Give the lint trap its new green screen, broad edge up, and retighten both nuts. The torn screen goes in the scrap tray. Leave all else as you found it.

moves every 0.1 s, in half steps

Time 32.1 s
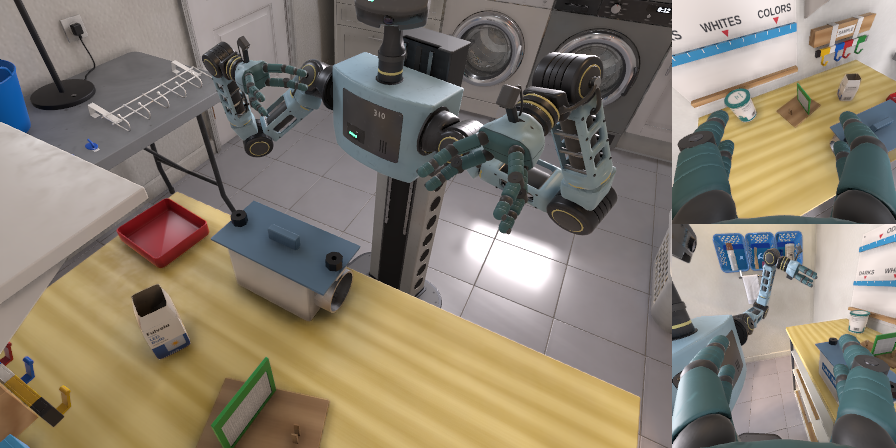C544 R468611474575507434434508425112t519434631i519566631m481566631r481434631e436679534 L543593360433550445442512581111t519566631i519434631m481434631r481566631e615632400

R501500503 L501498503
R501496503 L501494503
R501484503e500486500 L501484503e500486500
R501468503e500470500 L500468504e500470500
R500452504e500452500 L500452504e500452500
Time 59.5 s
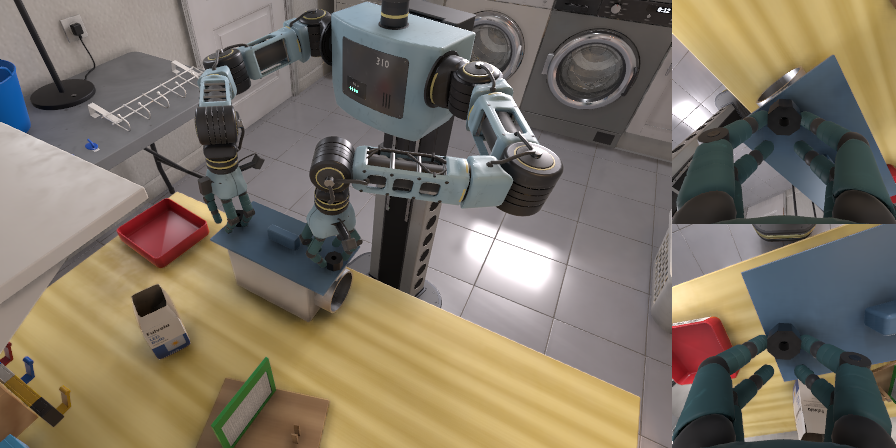C544 R442652411494600494574500432028t519478630i519522631m481517629r481483629e435606490 L495652388496600507410500456027t518522631i519478631m481484629r481516629e574603383

R519498495500356500500t500512496m500487495r500513495 L485498489500356500500m500513495r500487495
R522496499500348500500t500513497i500480493m500492498r500508498 L487498486499346502500t501486496i500522492m500508497r500492497
R523496503500344500500 L493496482499342502500m500504499r500496499
R523496507500342500500 L495496481500340500500
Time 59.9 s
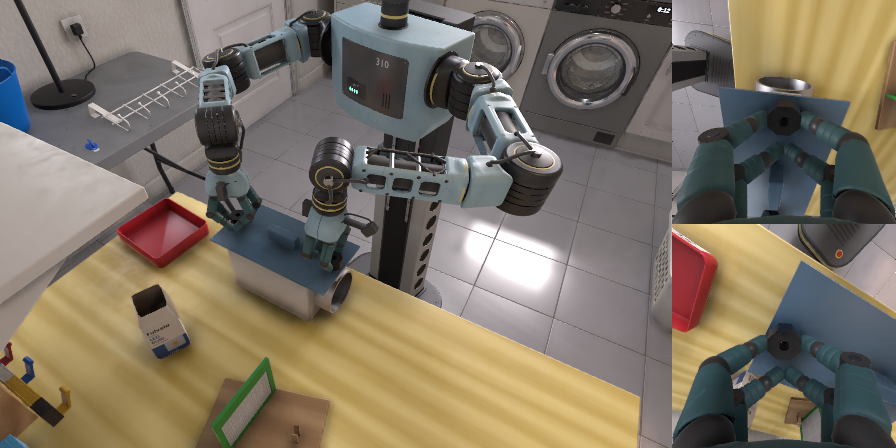C544 R445652410500600492600500504027t519479630i519522631m481507626r481493626e435606490 L493652385492600502467500405026t519521630i519478631m481494626r481507626e574603383

R522498514500342500500 L501498481500340500500t500487496i500520492m500502499r500498499e494494500
R521498517501340498500t499509497i500483494m500501500r500499500 L506498481500340500500t500489497i500518494m500501500r500499500
R517498522501340498500t499507498i500486496m500503501r500497501 L510498482499340502500t500491498i500516495m500498501r500502501
R511498524501342498500t500506499i500488497m500505502r500495502 L515498485499340502500i500515495m500497501r500503501
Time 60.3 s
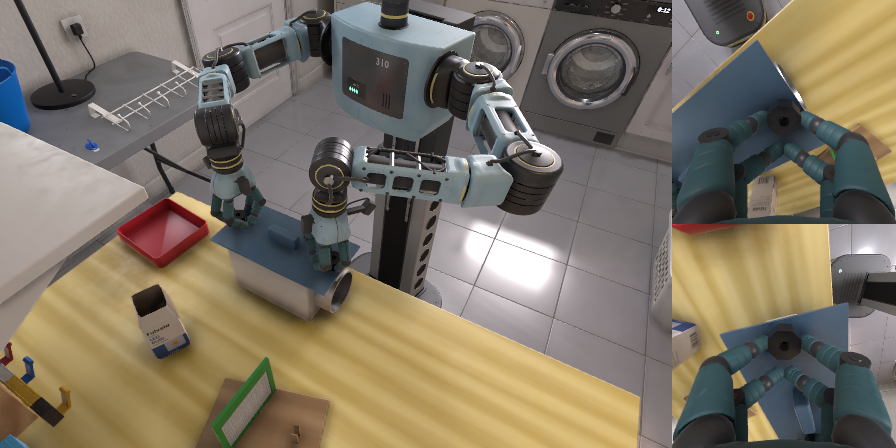C544 R449652412506600495563500578027t518479631i519522631m481508627r481492627e435605490 L493652381493600496550500414027t519522631i519478631m481493627r481507626e574602383

R507498525500342500500i500489497m500505502r500495502 L518498488500340500500t500492498i500513496m500497501r500503501
R502498527500342500500t500507498i500488496m500502501r500498501 L520498493500342500500t500493498i500512496m500496501r500504501
R497498527500342500500 L521498496500342500500m500497501r500503501e494496500
R494498526501342498500 L523498501500342500500t500492498i500514496m500499501r500501501
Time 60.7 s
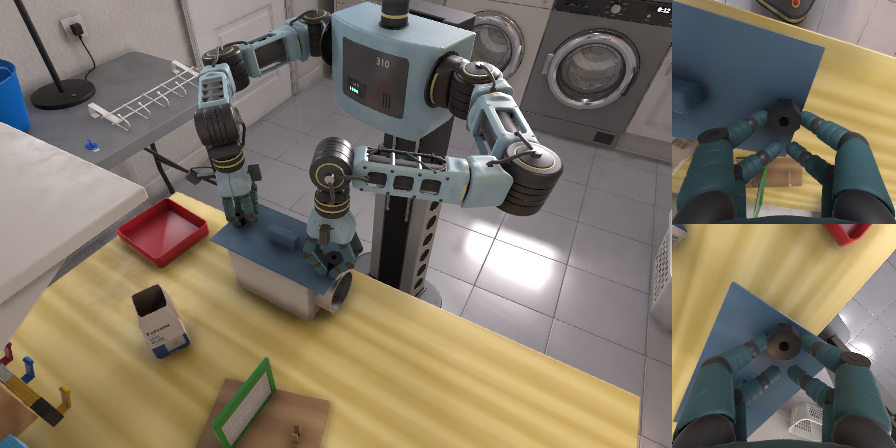C544 R450652415508600501483500599027t519478631i519522631m481511628r481489628e435604491 L496652379498600492598500481027t518522631i519478631m481489628r481511628e573603383

R488498523501342498500i500487496 L524498506500340500500t500490497i500517495m500503499r500497499
R484498522500340500500t500508498i500486496m500498499r500502499 L521498511500340500500t500489497i500518494m500505498r500495498
R482498516500340500500 L520498515498340499500
R479498513500342500500t500509497i500485495 L516498520498340499500t500490497i500516495m500501500r500499500
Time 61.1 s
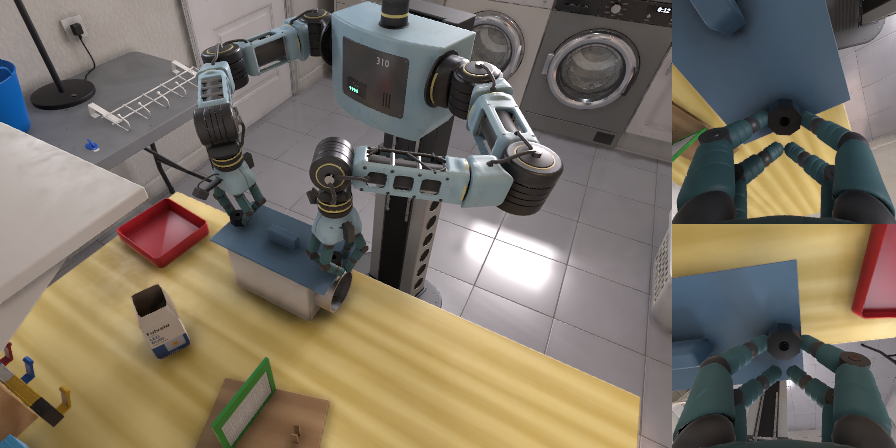C544 R448652419504600507415500552027t519478631i519522631m481510628r481490628e435603491 L500652380505600494579500561027t518522631i519479631m481492627r481508626e573603383

R477498508502342501500 L512498523500340500500i500515496m500498501r500501501e496504500
R477498503502342501500i500486496 L507498525500340500500t500492498i500513496m500497501r500503501e500500500
R477498497500342500500 L503498525500340500500i500512496m500497501r500503501e500500500
R479498493500342500500i500484495m500499500r500501500 L498500525500340500500t500493498i500511496m500496501r500504501e494500500
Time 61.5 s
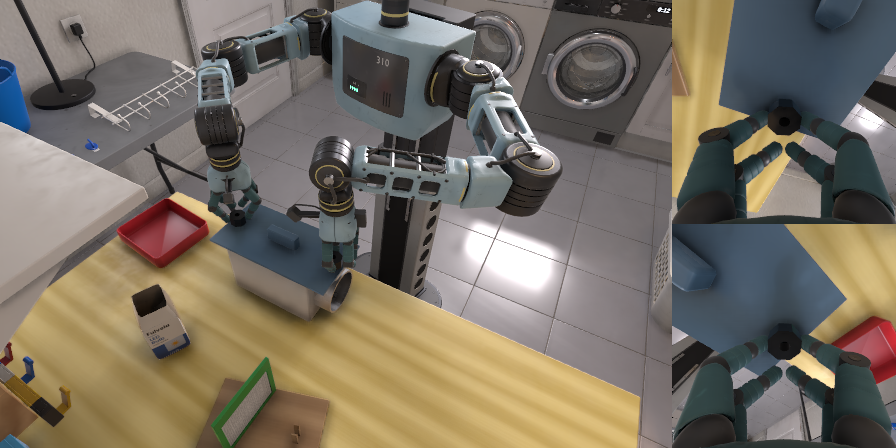C544 R444652419497600508404500471027t519479630i519523631m481510627r481491627e435601491 L501652383508600500505500600027t518522631i519478631m481490627r481510627e573603383

R482498490500340500500m500498499r500502499 L494498526500340500500
R486498487500344500500 L491498522500344500500t500492498i500514496m500501500r500499500
R490498487502362501500m500499500r500501500 L488498519500362500500t501490497i500517494m500504498r500496498
R494498489502388501500 L489498515500388500500t501488496i500520493m500507497r500493497
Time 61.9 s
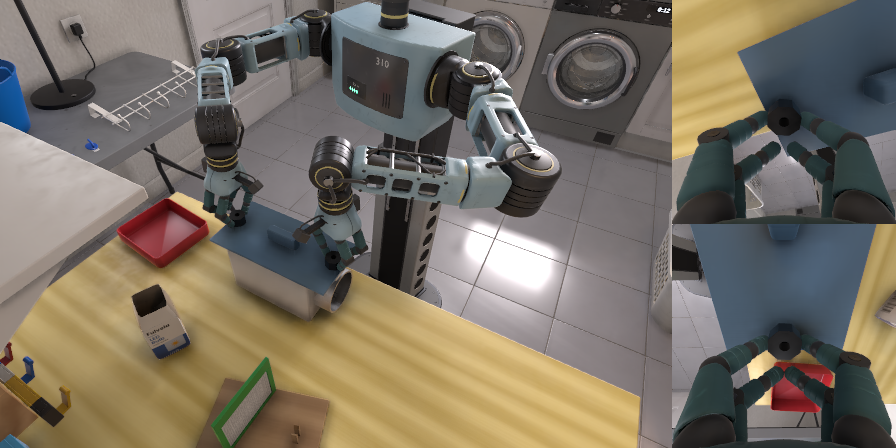C544 R441652417492600503457500410027t519479630i519522631m481508627r481492627e434600491 L500652387506600506430500572027t518522631i519478631m481490628r481510628e573604383

R499498493500426500500t500508498i499485495m500501500r500499500 L492498510500426500500i500519493m500505498r500495498
R499500497500458500500t500507498i499486495m500502500r500498500 Lt500489497i500518494
Ri499487496m500503501r500497501 L498498504500482500500m500500501r500500501
R501500503500494500500i499487496m500502501r500498501 Lt500490498i500516495m500499501r500501501
